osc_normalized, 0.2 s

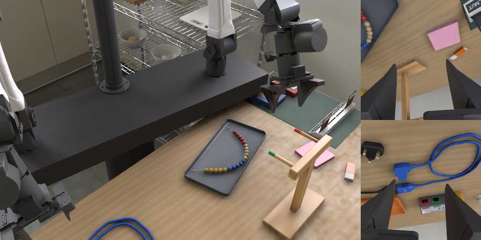R 347 -331 121, 36 16 -92, -2 99 16, 75. L 341 317 135, 45 -9 -89, 32 95 7, 75. Camera 844 -349 749, -64 42 -64, 55 83 0

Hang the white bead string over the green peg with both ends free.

[0.001, 0.009, -0.003, 0.000, -0.003, 0.004, -0.87, 0.000, 0.000, 0.000, 0.000, 0.000, 0.000, -1.00]
